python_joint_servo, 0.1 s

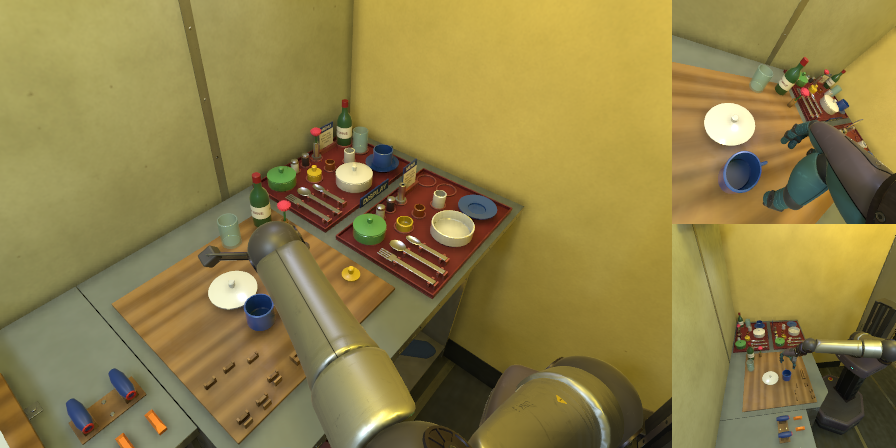R joints -54 59 -84 101 42 45 30, 554 -82 88, 0 0 -100, 45 -89 0, 74, tips 15 2 125, 23 91 125, 6 91 125, -10 40 66, -21 39 60. Torso joints 587. Base. Camera 256 357 707, 29 -69 -67, -92 -40 1
arm.servo_j([-0.948, 1.027, -1.462, 1.771, 0.741, 0.786, 0.517])
arm.gripper.move(0.074)
arm.move_thumb(0.015, 0.002, 0.125)
arm.move_index(0.023, 0.091, 0.125)
arm.move_middle(0.006, 0.091, 0.125)
arm.move_ring(-0.010, 0.040, 0.066)
arm.move_little(-0.021, 0.039, 0.060)
torso.move(0.587)
base.move(0.000, 0.000, 0.000)

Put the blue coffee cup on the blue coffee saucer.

arm.servo_j([-0.973, 1.100, -1.457, 1.677, 0.733, 0.868, 0.644])
arm.move_middle(0.006, 0.092, 0.125)
arm.move_ring(-0.010, 0.040, 0.067)
arm.move_little(-0.021, 0.040, 0.059)
